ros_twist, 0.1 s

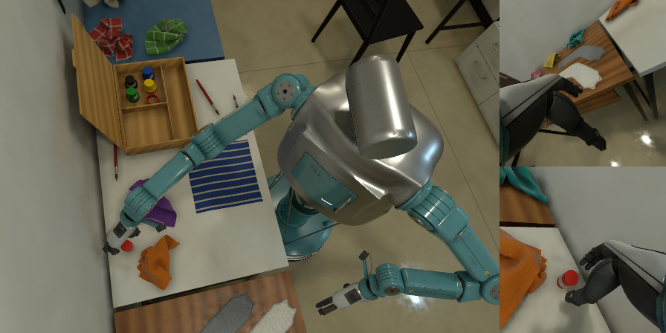R 661 -337 80, -1 0 -100, 100 -10 -1, 63, tips 15 8 125, 21 86 125, 4 86 125. L 328 271 93, -1 -1 -100, -97 25 1, 96, tips 15 12 123, 21 -106 124, 4 -106 125. Base. Camera 631 -21 1275, -35 -16 -92, -67 73 12

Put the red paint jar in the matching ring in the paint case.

right_twist: {linear: {x: 0.011, y: 0.006, z: -0.106}, angular: {x: 0.00, y: 0.00, z: 0.00}}
right_gripper: {position: 0.063}
right_thumb: {thumb_x: 0.000, thumb_y: 0.000, thumb_z: 0.000}
right_index: {index_x: 0.000, index_y: 0.000, index_z: 0.000}
right_middle: {middle_x: 0.000, middle_y: 0.000, middle_z: 0.000}
left_twist: {linear: {x: 0.000, y: 0.000, z: 0.000}, angular: {x: 0.00, y: 0.00, z: 0.00}}
left_gripper: {position: 0.096}
left_thumb: {thumb_x: 0.000, thumb_y: 0.000, thumb_z: 0.000}
left_index: {index_x: 0.000, index_y: 0.000, index_z: 0.000}
left_middle: {middle_x: 0.000, middle_y: 0.000, middle_z: 0.000}
cmd_vel: {linear: {x: 0.000, y: 0.000}, angular: {z: 0.00}}
